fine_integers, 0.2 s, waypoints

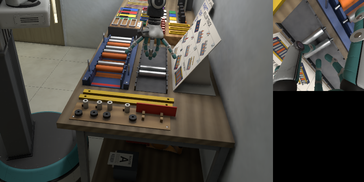R 616 -223 894, -8 -18 -98, 36 91 -20, 37, tips 0 -27 146, 113 -37 129, 16 22 146, -15 21 146, -112 -36 129. Base. Camera 221 -1242 1425, 26 78 -56, 96 -27 6
61573,-22262,89413,-5800,-30267,2992,3743,0,-2694,14646,11268,-3697,12880,1555,2186,14615,-1547,2136,14597,-11246,-3636,12895,0,0,0

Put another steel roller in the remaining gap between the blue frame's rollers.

62878,-22628,86886,-5827,-30307,3112,3748,0,-2688,14648,11204,-3632,12955,1556,2202,14612,-1498,2142,14591,-11214,-3647,12927,11,19,0
